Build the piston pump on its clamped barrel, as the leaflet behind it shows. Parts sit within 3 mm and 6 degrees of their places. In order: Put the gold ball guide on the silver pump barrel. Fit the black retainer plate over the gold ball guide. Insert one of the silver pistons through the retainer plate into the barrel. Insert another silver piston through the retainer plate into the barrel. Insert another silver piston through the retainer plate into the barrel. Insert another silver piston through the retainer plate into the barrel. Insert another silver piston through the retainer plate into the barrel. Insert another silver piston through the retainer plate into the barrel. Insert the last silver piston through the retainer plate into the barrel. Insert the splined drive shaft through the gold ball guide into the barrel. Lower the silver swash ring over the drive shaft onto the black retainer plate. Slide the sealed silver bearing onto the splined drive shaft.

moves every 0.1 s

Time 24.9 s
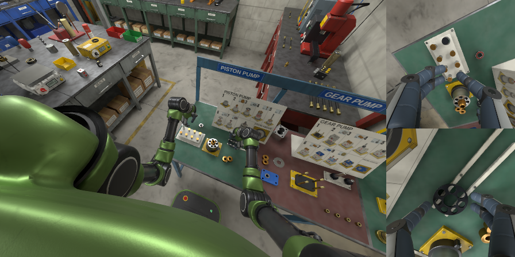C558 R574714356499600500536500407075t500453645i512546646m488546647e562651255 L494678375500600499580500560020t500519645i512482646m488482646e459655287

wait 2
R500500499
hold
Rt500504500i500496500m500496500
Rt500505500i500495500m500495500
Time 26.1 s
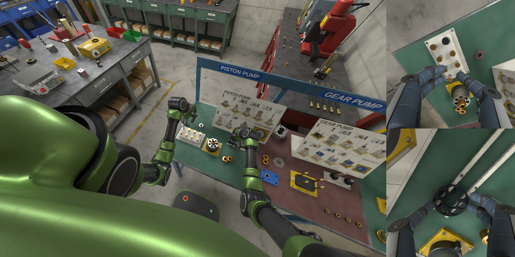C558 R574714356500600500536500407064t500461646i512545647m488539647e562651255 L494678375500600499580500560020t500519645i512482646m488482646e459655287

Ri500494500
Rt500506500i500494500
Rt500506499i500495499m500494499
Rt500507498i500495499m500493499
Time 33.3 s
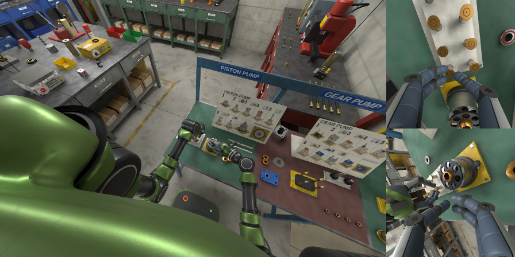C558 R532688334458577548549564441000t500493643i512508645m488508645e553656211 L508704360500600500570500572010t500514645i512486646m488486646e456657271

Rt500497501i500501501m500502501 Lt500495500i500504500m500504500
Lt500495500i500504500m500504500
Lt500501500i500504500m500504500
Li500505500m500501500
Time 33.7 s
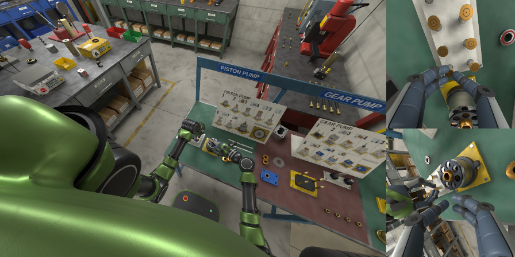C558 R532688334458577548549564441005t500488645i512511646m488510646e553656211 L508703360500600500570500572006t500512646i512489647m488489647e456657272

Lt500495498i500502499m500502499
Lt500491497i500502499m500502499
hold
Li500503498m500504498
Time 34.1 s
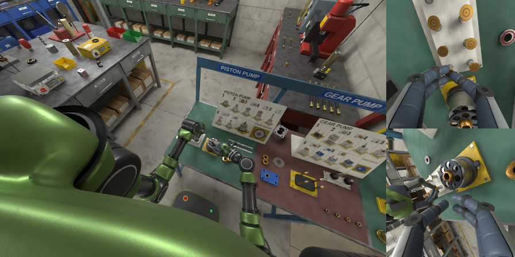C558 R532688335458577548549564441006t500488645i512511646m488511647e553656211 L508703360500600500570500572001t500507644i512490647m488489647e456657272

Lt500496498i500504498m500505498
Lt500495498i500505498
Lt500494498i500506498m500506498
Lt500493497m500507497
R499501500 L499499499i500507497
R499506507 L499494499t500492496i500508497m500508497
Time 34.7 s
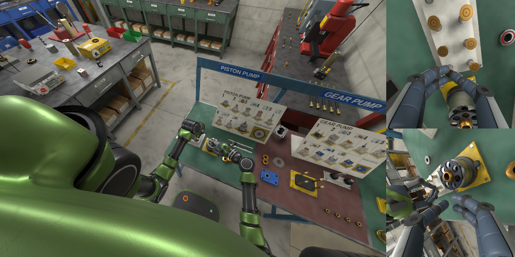C558 R532688335458577548549564441006t500488645i512511646m488511647e553656211 L508703360500600500570500572001t500507644i512490647m488489646e456657272

R498513514501500501500 L499486499501501500500
R499516518 L500474500501504500500t500490495i500509496m500509496
R499517516 L500466500501509500500
R499514511 L502464499500515500500t500488494i500510495m500510495
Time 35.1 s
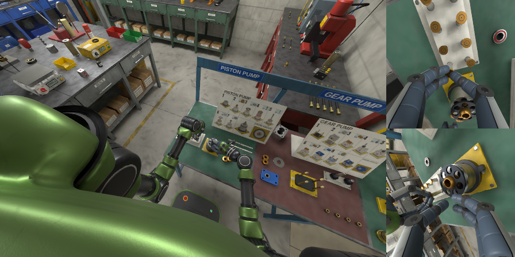C558 R532693340458576549549565441006t500488645i512511646m488511647e554657216 L508696360500600501573500568000t500507644i512490647m488490646e456657272

R499511505 L506466498500520500500
R500507501 L513470497500523500500t500487494i500512495m500512495
L522473495500525500500
L534475493500525499500
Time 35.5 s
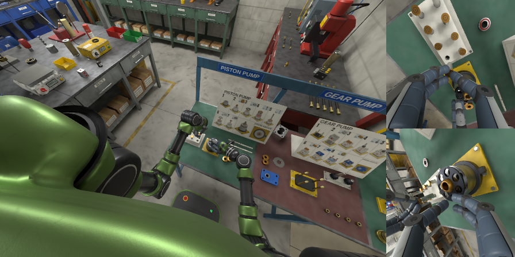C558 R532695341458576549549565441005t500488645i512510646m488511647e554657217 L512687359500600501587500549000t500507644i512490647m488490646e458657276

R500500499 L543476492500525499500
L549478491500525500500
L551481491500525500500
L544487491499525500500
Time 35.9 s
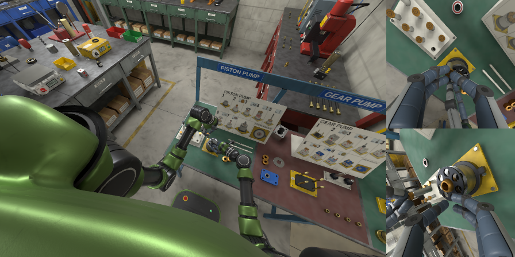C558 R532695341458576549549565441005t500488645i512510646m488511647e554657217 L526681357500600501597500524000t500507644i512490647m488490646e464655284

L535492493499524499500
Ri500502501 L522498495500521499500
L513501497500516499500
L506502498500510499500
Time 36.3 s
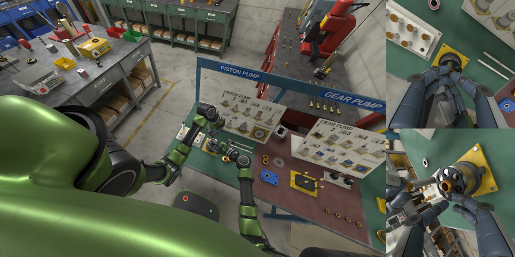C558 R531695340458576549549565441006t500488645i512511647m488511647e554657217 L534680356500600500600500503000t500507644i512490647m488490646e468653288

hold
hold
L500499499500501500500
hold
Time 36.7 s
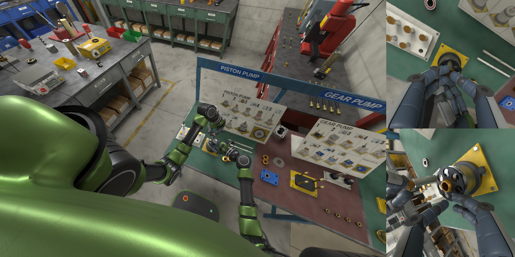C558 R531695340458576549549565441006t500488645i512511647m488511647e554657217 L534681356501600500600499499000t500507644i512490647m488490646e469653289

hold
hold
hold
Ri500502500 L499499499
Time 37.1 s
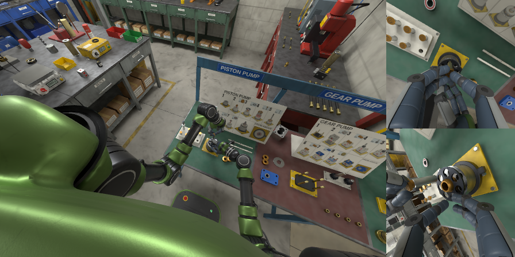C558 R531695341458576549549565441005t500488645i512510647m488511647e554657217 L534680356501600500600499499000t500507644i512490647m488490646e469653289

hold
hold
Ri500503501
hold
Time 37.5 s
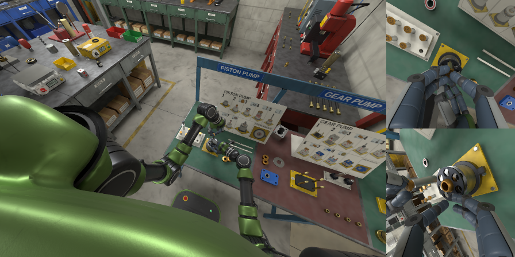C558 R531695341458576549549565441006t500488645i512511646m488511647e554657217 L534680356501600500600499499000t500507644i512490647m488490646e469653289

hold
hold
hold
L500504498
L500508498499500501500
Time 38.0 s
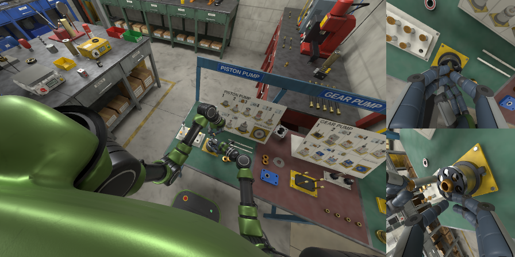C558 R531695341458576549549565441006t500488645i512511646m488511647e554657217 L534681356501600500600499499000t500507644i512490647m488490646e469653289

Ri500503501 L500511498
Ri500503502 L499511499
L498513499
L497515499
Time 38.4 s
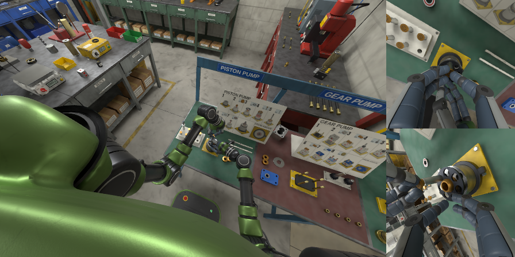C558 R531695341458576549549565441006t500488645i512511647m488511647e554657217 L534684356500600499600500499000t500507644i512490647m488490646e469653289

L497519499
L497526499
L498530499
L498530499
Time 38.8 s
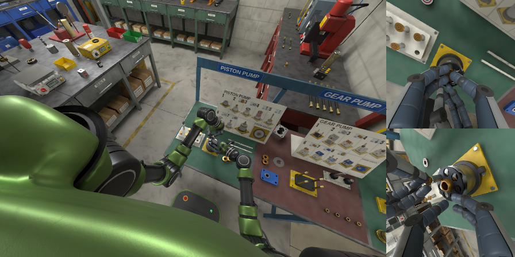C557 R532695341458576549549565441006t500488645i512511647m488511647e554657218 L534690356500600500600500499000t500507644i512490647m488490646e468654288

L497525498
L497517498
Ri500503500
hold
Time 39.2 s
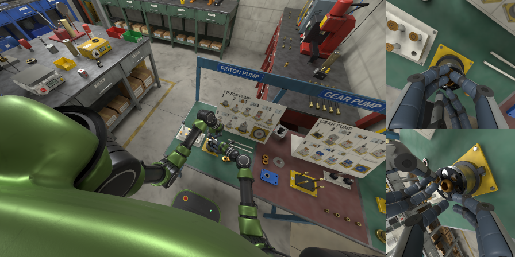C558 R532695341458576549549565441006t500488645i512512647m488511647e554657218 L534693356501600499600499499000t500507644i512490647m488490646e467654287

Ri500502500
hold
Ri500501500 Li500511495m500511495
L498499499t500493496i500507496m500507496
Ri500501500 L497494499t500504500i500498499m500498499
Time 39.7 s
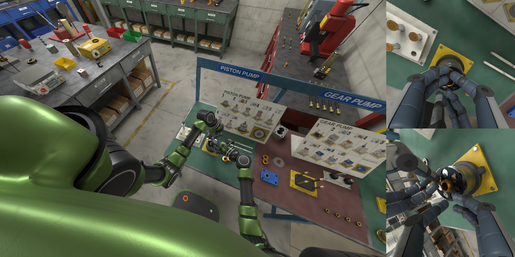C558 R531695341458576549549565441006t500488645i512512647m488511647e554657218 L534693356500600499600500499001t500508644i512490646m488490646e467654287

Ri500500501 L492492499t500511501i500492500m500492500
L487491499t500512502i500491501m500491501
L485495498
L487501499
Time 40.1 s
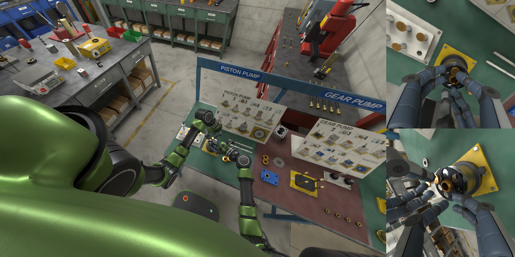C558 R531695340458576549549565441006t500488645i512511647m488511647e554657217 L531692355500600499600500499020t500519646i512482647m488482646e466654286

Ri500500499 L491509499t500501500i500499500
L496516500
L498520499
L498524499
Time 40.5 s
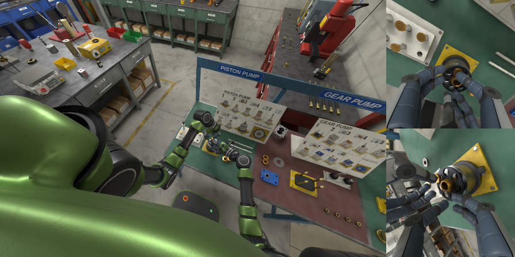C557 R531695341458576549549565441006t500488645i512511646m488511647e554657218 L530694356501600499600499499020t500518645i512482647m488482647e465655286

L497522499
Lt500502501
Ri500501501 L496514499
Lt500504503
Lt500505503
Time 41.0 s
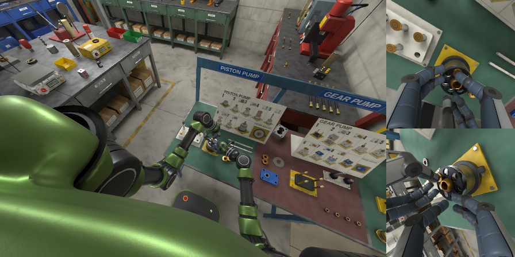C557 R532695341458576549549565441005t500488645i512510646m488511647e554657219 L530696357502600500600498499018t500517643i512482647m488482647e465655286

Lt500505504
R499499500t500495500i500507501m500505500 L496511499t500506504
R500490493t500487500i500517501m500513500 L496501499
R500479485499501500500t500479500i500529500m500521500 L496490499499498503500t500507504
R503464481497504499500t500474500i500539498m500526500 L496485500500491502500
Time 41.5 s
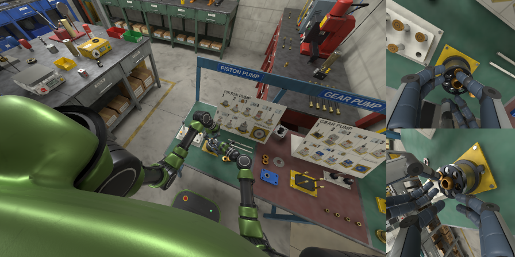C558 R532693339458576549549565441027t500477645i512523647m488521647e554657216 L529695356501600499600499499021t500520646i512482647m488482647e465655285

R507454482494508498500t500476500i500530498m500525500 L496484502500484502500
R525458485491512498500i500513499 L491488506501478501500t500499499
R545470487489514497500i500501501 L485496512500475501500t500497498
R563485490489515498500i500497501 L477504520501473500500t500496498
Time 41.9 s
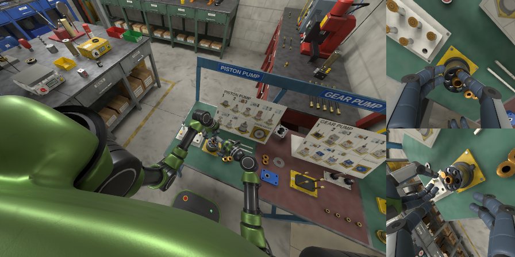C558 R538681334464581547543559432075t500454645i512548646m488544647e553656211 L527691357500600499598500518023t500522647i512482647m488482647e464655284

R572495491490513497500m500502500 L472509528501473500500
R576502491490513497500 L469513531501473500500
R577505491489513497500 L469514530501473500500
R578506490489514497500 L473514524500473501500
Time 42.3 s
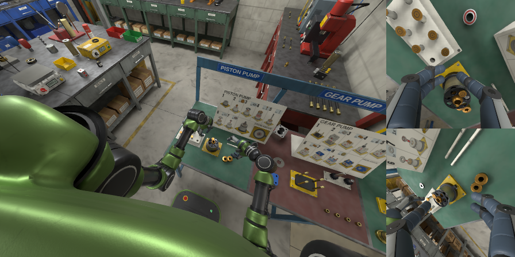C558 R560680331473587542534550420076t500453645i512547647m488546647e551657214 L518695366500600499589500546021t500520646i512482647m488482647e462655284

R578506490489514497500 L478513518500473501500
R578506489489514497500 L486512511501476501500
R578507490488514497500 L492512506501480500500
R578507490488515496500 L497515502501486500500
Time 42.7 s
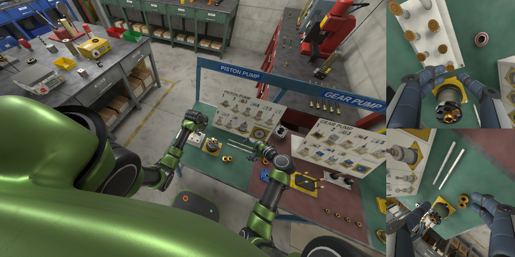C558 R584682328480592535523539411076t500453645i512547647m488546647e554657222 L513699371500600499574500568021t500520646i512482647m488482647e461655283

R578507490488515496500 L499517500
R577506490489514496500 L500514500
R577506490489514497500
R577506491489514497500
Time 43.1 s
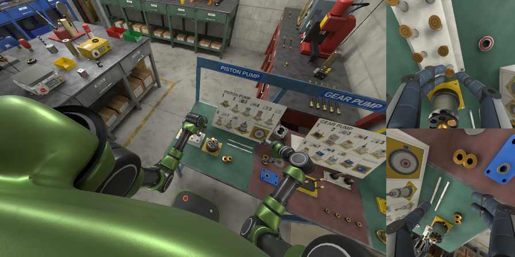C558 R608685325488596526510527404076t500453645i512547647m488546647e561657231 L513703371500600500569500573021t500520646i512482647m488482647e461656282

R577507491489514497500
R576512491488515496500 L499500499
R573519491488515496500
R564532492487516496500
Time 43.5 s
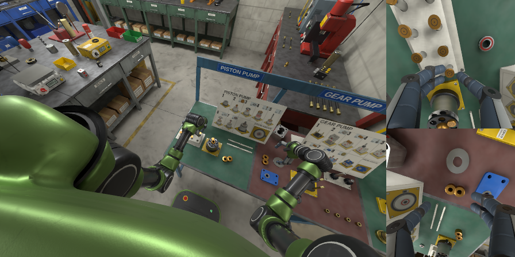C558 R629688323493598517497517401076t500453645i512547647m488546647e572654240 L513704371500600500569500572021t500520646i512482647m488482647e461656282

R553542494487517496500
R536546496488515496500
R520542497490512496500
R508529499494508497500
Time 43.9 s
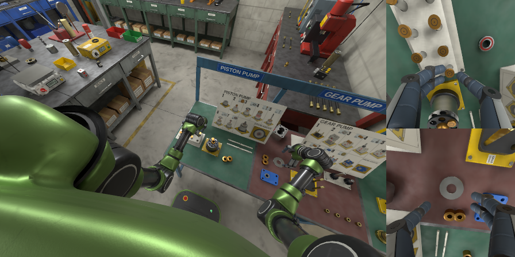C558 R646701321498600503479503402076t500453645i512547647m488546647e579651245 L512704371500600500569500572021t500520646i512482647m488482647e461656282

hold
hold
hold
R499500499
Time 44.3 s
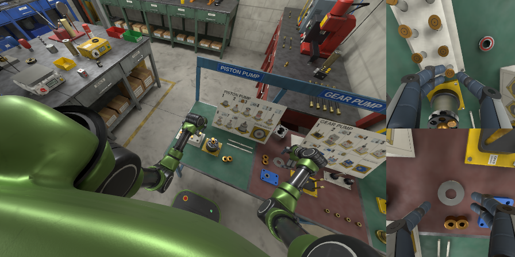C558 R647705321500600500476500403076t500453645i512547647m488546647e579651245 L512704371500600500569500572021t500520646i512482647m488482647e461656282

hold
Lt500495500i500504500m500504500
Lt500494500i500505500m500505500
Lt500494500i500505500m500505500
Lt500494500i500505500m500505500
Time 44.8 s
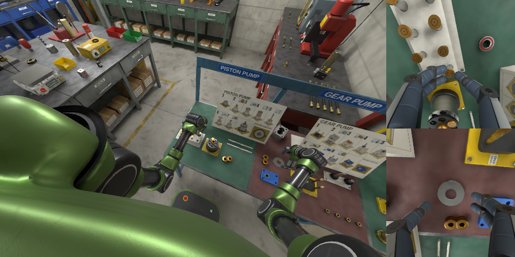C558 R647706321500600500476500403076t500453645i512547647m488546647e579651245 L512704371500600500569500572012t500515646i512486647m488486647e461656282

Lt500494500i500505500m500505500
Lt500499500i500505500m500505500
Li500500499m500506500
Lm500506499
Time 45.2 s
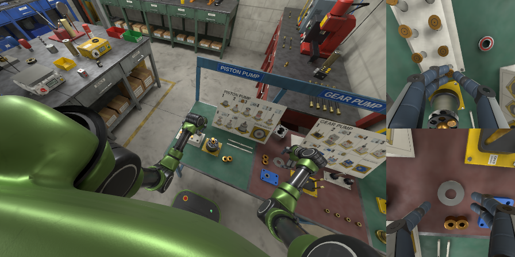C558 R647706321500600500476500403076t500453645i512547647m488546647e579651245 L512703371500600500569500572007t500513646i512489647m488490647e461656282

Lm500506499
Lt500492497i500505499m500504498
Li500506499m500504498
hold
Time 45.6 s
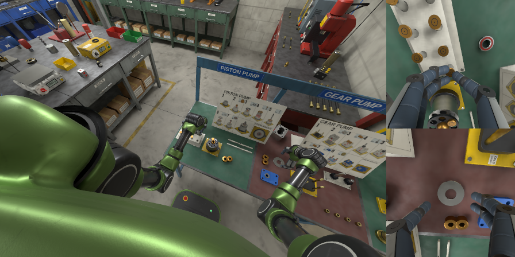C558 R647706321500600500476500403076t500453645i512547647m488546647e579651245 L512703371500600500569500572002t500510645i512489646m488493646e461656282

Lt500495498
Lt500495498i500505498m500503498
Lt500494498i500506498m500504498
Li500507498m500505498
Lt500493497i500507497
L499500499t500492496i500508497m500506497
L499494499
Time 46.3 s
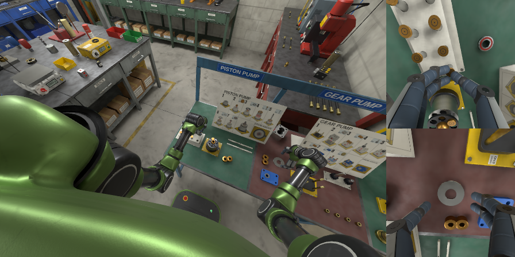C558 R647706321500600500476500403076t500453645i512547647m488546647e579651245 L512703371500600500569500572000t500509644i512490647m488493646e461656282

L499486499t500490495i500509496m500507496
L499472500500502500500
L500460498500504500500t500489495i500511495m500508496
L505450493500509500500
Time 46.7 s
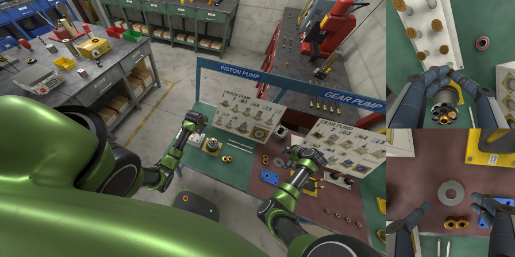C558 R647706321500600500476500403076t500453645i512547647m488546647e579651245 L512699371500600500569500572000t500508644i512489647m488493646e461656282

L512447485500513500500t500487494i500512495m500510496
L523452473500515500500
L532461463500514500500
L538471455500513500500
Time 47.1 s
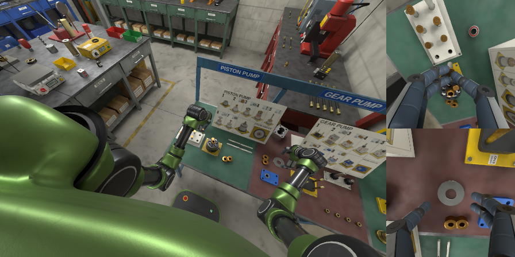C558 R647706321500600500476500403076t500453645i512547647m488546647e579651245 L518682365500600500579500561000t500508644i512489647m488493646e463655283

L541479450499511500500
L542488450499511500500
L540495452499512500500
L532504462500512500500
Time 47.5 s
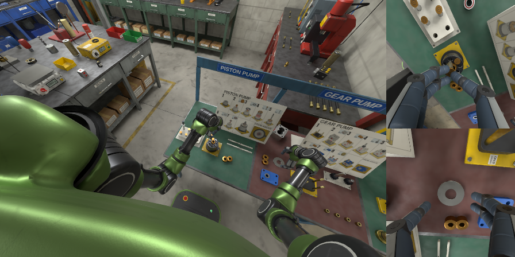C558 R647706321500600500476500403076t500453645i512547647m488546647e578651245 L531677350499600500586500551000t500508644i512489647m488493646e465655281

L521510473500511499500
L511510485500508499500
hold
L501503497
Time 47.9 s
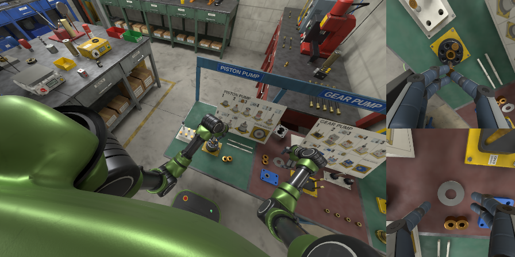C558 R647706321500600500476500403076t500453645i512547647m488546647e578651245 L537680344500600500591500542000t500508644i512489647m488493646e464656279

hold
hold
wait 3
L498499500
hold
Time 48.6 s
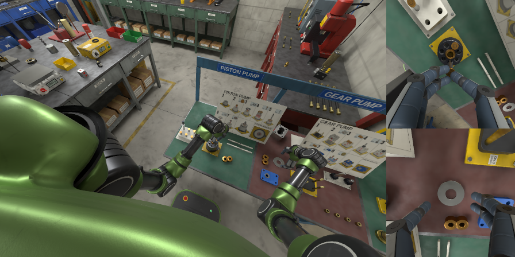C558 R647706321500600500476500403076t500453645i512547647m488546647e578651245 L537681344500600500591500542000t500508644i512489647m488493646e464656278

hold
hold
L498503498
L498507497501500500500
L499510497
